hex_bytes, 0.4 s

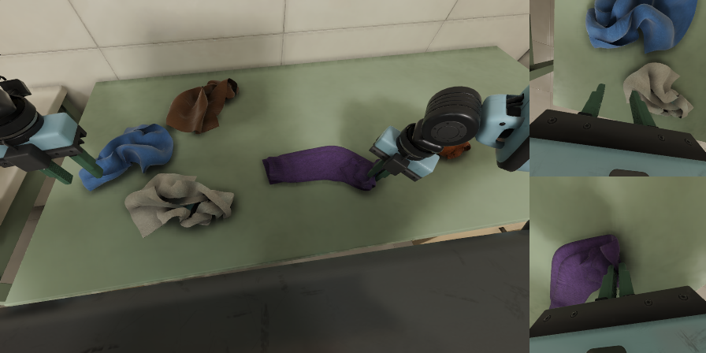R 273 449 287, -12 99 11, 77 16 -62, 6. L -350 348 222, 0 100 0, 97 0 25, 45. Base. Head -8 58. Camera 1281, 0 85 53, 100 0 0

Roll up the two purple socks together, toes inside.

7FB77273D56F7FA755F1A80080080080080080097E800800800800800
